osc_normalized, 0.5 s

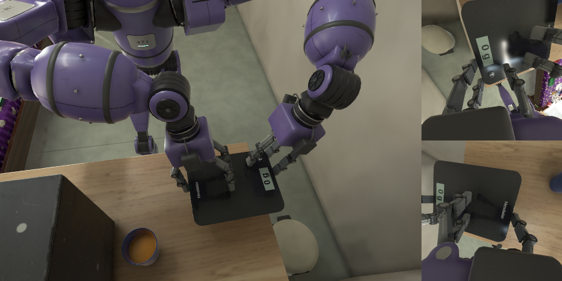R 602 134 116, 28 25 -93, 0 -97 -26, 97. L 568 287 119, 5 -33 -94, 1 -94 33, 57. Camera 830 75 664, -52 14 -84, 18 98 5

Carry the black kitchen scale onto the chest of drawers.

[-0.160, -0.439, 0.002, -0.008, -0.003, 0.065, -0.48, -0.193, -0.445, -0.001, -0.002, -0.003, 0.059, 0.14]
